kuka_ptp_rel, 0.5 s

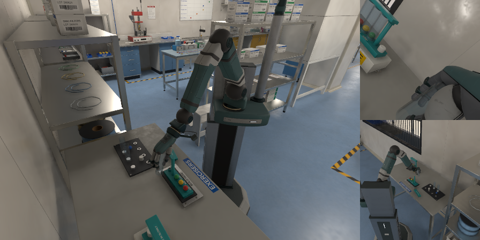R joints 41 30 121 -21 0, 498 -355 999, 17 -15 -97, 74 -63 23, 25, tips 15 26 125, 24 65 126, 7 66 125. Torso joints 709. Base. Camera 1084 -212 1587, -85 -9 -52, -11 99 1

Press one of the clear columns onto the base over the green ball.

PTP_REL {A1 -2.80, A2 -1.55, A3 5.55, A4 5.26, A5 0.20}
GRIP(10.3)
SET_thumb({thumb_x 1.0, thumb_y -0.7, thumb_z -0.5})
SET_index({index_x 0.0, index_y -1.1, index_z -0.2})
